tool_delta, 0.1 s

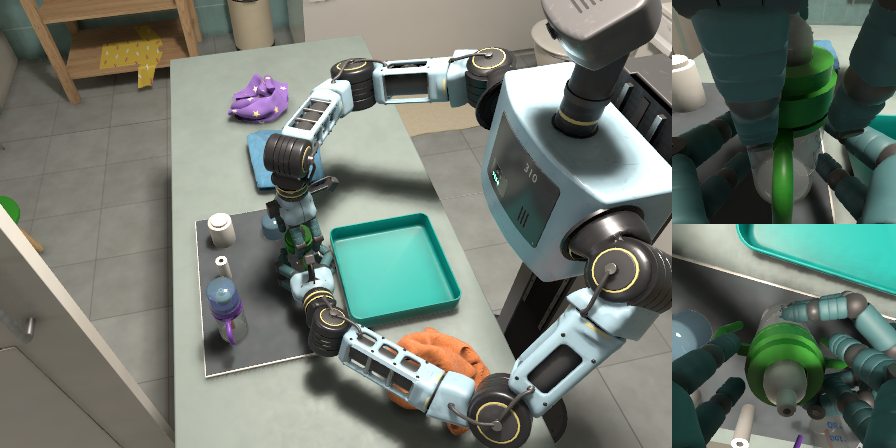R -89 812 653, 1 100 1, 48 0 -88, 61, tips 19 -38 131, 19 39 131, -19 38 131, -19 -38 131. L -87 867 645, -27 25 93, 96 0 28, 49, tips 19 32 131, 19 -33 131, -19 -32 130, -19 31 131. Base. Camera 937, -1 76 64, 100 2 0

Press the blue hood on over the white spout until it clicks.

R500500477500500500501t500500500m500500500 L500500500500500500485t500481496i500529491m500528491r500473492 B500500500
